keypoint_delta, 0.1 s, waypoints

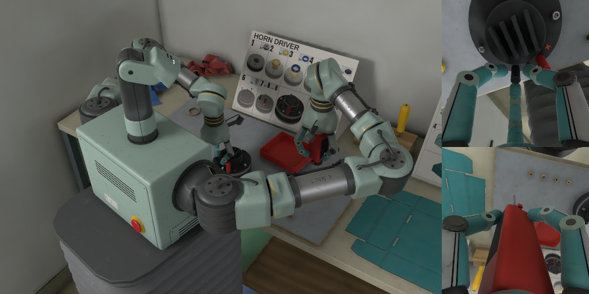R 214 933 1072, -1 100 0, -57 0 82, 41, tips 0 -28 144, 26 13 145, -25 13 145. L -67 1094 1238, 0 100 0, 87 0 -48, 25, tips 0 20 147, 18 -10 146, -18 -10 146. Base. Camera 1986, -3 64 76, 100 5 0

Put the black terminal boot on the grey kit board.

R501498499491501513508501488t500524488i467482479m534482479 L500500501485499508516499490t500491500i492504500m508504500 B500500499
